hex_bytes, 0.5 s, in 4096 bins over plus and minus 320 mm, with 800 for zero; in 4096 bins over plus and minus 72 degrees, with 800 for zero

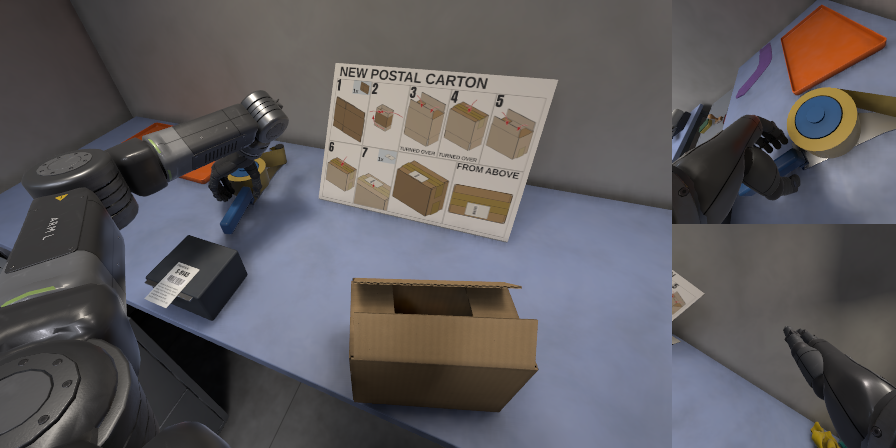R 546 193 143, 21 82 53, 30 -57 76, 30, tips 55 104 74, 26 144 96, 4 153 102, -17 142 101, -40 124 84. L -251 461 595, 0 100 0, 98 0 -19, 50, tips 15 -15 124, 21 -80 125, 4 -79 125, -13 -80 122, -27 -82 109. Base. Head 37 39. Camera 1306, -5 70 71, 100 7 0

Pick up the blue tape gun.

800800800800800800B1180080080080080080080080080080080080080080080080180185D8038057FF7E38007F580080080A80080080A8008008088008008087FF800800800800800
